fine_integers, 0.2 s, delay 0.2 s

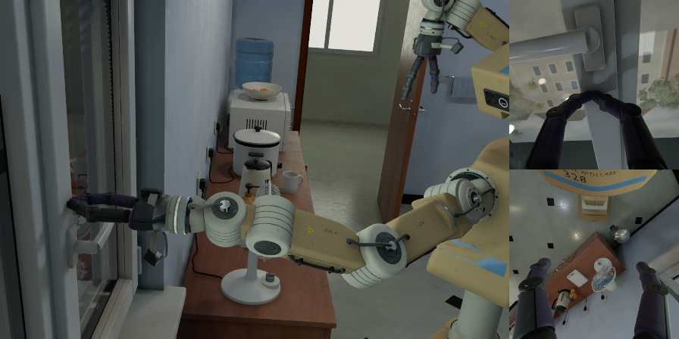R 281 4 1605, 0 0 -100, 0 100 0, 126, tips 0 -74 146, 0 74 147. L 332 939 1521, 75 66 1, -65 75 10, 0, tips 0 3 145, 0 -8 146. Camera -393 1288 1895, 65 -67 -36, -69 -72 7
28054,434,160542,8,31406,9,12610,0,-7437,14613,0,7362,14675,33234,93853,152082,-4810,15245,6438,0,0,315,14482,0,-850,14633

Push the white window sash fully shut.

28081,588,160440,17,31426,-18,12610,0,-7436,14613,0,7360,14675,33755,94338,152228,-4877,15190,6503,0,0,-2485,12582,0,3350,11433
